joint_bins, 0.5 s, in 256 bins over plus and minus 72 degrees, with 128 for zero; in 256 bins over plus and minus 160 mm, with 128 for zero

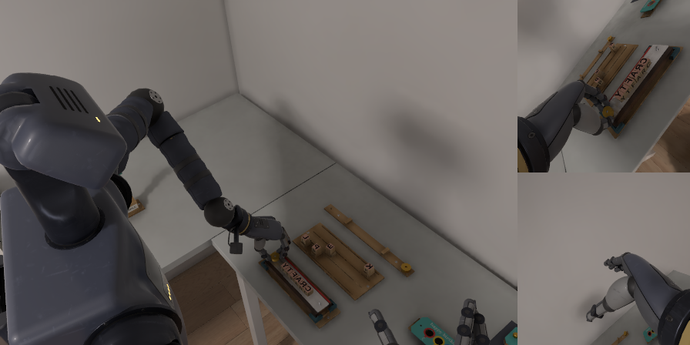R joints -22 35 38 142 -100 33 -117, 418 -276 1305, 50 87 3, 85 -50 20, 96, tips 15 -12 123, 21 106 124, 4 106 125, -13 107 122, -28 104 102. L joints 66 60 -122 119 -5 -47 98, 408 233 866, 5 -1 -100, -97 22 -5, 18, tips 17 -30 124, 24 -65 125, 6 -61 125, -10 -42 56, -22 -42 51. Torso joints 830. Camera 145 -516 1878, 24 70 -67, 90 -42 -12

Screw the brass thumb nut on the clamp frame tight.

128 128 128 128 128 128 128 255 128 128 128 128 128 128 128 128 128 128 128 128 128 128 128 112 107 148 126 153 63 174 84 127 133 128 128 124 128 128 120 128 128 129 133 128 129 132 128
